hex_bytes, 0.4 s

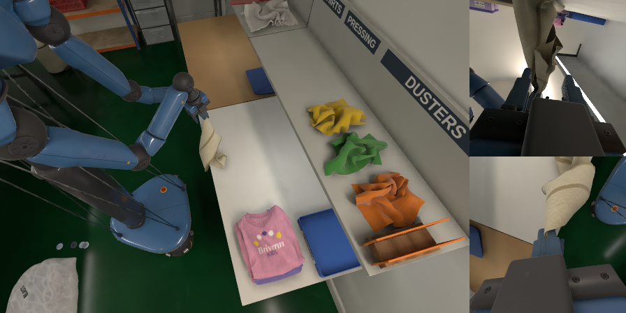R -158 770 672, 19 97 14, -72 24 -65, 3. L -199 893 770, 49 -3 -87, 87 0 49, 50. Base. Camera 1002, -3 86 51, 100 3 0

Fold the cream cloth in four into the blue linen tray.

800800800800800800F1A7B783D9E59A28417ED76E800800800
